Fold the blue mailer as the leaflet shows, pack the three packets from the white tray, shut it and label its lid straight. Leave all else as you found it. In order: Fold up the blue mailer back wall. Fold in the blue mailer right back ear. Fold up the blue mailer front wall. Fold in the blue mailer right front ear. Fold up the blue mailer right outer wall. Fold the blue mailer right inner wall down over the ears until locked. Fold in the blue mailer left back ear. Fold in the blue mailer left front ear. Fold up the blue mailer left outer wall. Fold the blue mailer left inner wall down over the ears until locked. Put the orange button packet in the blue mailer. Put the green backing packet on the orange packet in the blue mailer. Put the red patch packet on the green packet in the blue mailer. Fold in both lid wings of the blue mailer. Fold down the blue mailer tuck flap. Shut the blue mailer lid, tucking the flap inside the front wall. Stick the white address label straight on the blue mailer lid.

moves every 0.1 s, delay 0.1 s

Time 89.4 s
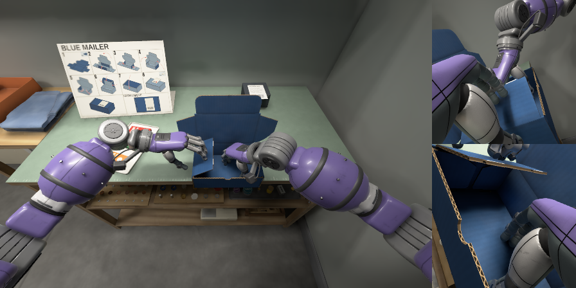C549 R517623333500600501434499575059t515510624i521584626m504584625r488586621e594578271 L485605329549587497413548487057t515489625i521416625m504419625r487417622e411582264 E500550

L510515503508510511500
L507517503504506514500m500497501
L503515502502502515500
L502509501501500510500
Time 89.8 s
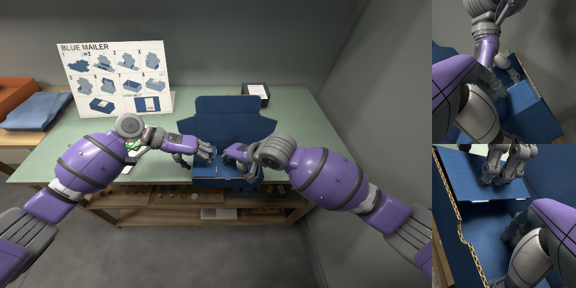C549 R517623333500600501434499575059t515510624i521584626m504584625r488586621e594578271 L488612330530595500405530499058t515489625i521417625m504416626r487417622e413581270 E500550

hold
hold
L502502501499500502500t500498500r500503500
L503503501499500504500t500496500r500505500
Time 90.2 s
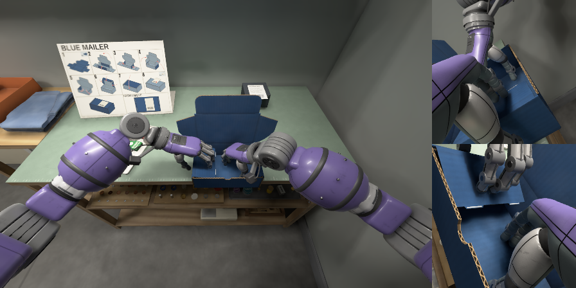C549 R517623333500600501434499575059t515510624i521584626m504584625r488586621e594578271 L488612330527596500404527499058t515489625i521417625m504415626r487417622e414580271 E500550

L502505501500500506500r500505500
L500507501500500508500t500496500r500505500
L498508501500500508500t500496500r500505500
L497508500500500507500t500496500r501500500
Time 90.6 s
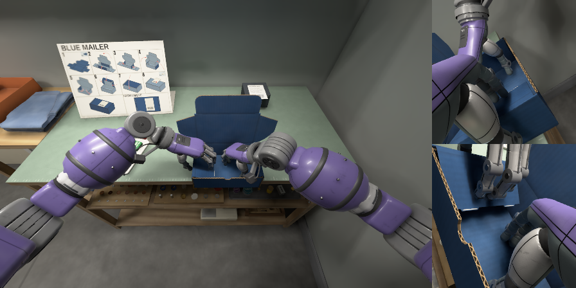C549 R517623333500600501434499575059t515510624i521584626m504584625r488586621e594578271 L488615330517599500401517499053t515484625i521417625m504415626r487422622e415579273 E500550

L496507500500500505500t500496500r500499500
L497506501500499505500t500496500
L497505501500499506500t500496500
L497504501500500507500t500496500
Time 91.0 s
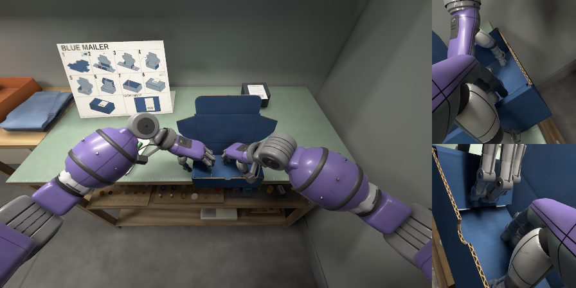C549 R517623333500600501434499575059t515510624i521585626m504584625r488586621e594578271 L486617330509600501400509498049t515480625i521417625m504415626r488421621e415579274 E500550

L497503501499500507500t500496500
L497503501499500507500t499496500
L497503501500500506500t499496500
L497503500500500506500t500496500r500501500
